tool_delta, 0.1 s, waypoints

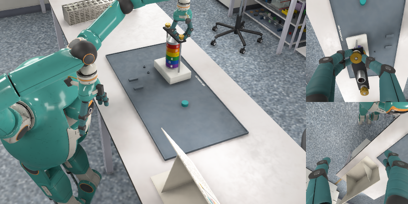R -184 741 793, 0 100 0, 33 0 94, 126, tips 0 -75 146, 12 74 147, -12 74 147. L 148 831 1469, 0 100 1, -98 0 -21, 17, tips 0 17 145, 12 -17 146, -12 -17 146. Base. Camera 1108, 1 65 76, 100 -1 0

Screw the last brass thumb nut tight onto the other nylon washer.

R499500500500500499500 L499500500500500534486t500478489i500518493m500517493 B500500500
